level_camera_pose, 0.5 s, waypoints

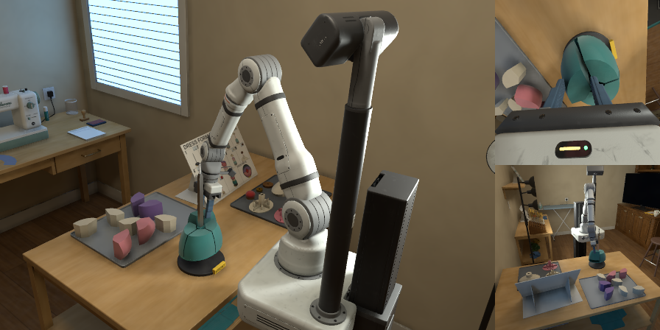R -125 796 1319, -13 99 -10, 57 -1 -82, 45. Base. Camera 977, 2 42 91, 100 -4 0
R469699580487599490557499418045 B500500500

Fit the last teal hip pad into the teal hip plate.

R469704579487599490557499418039
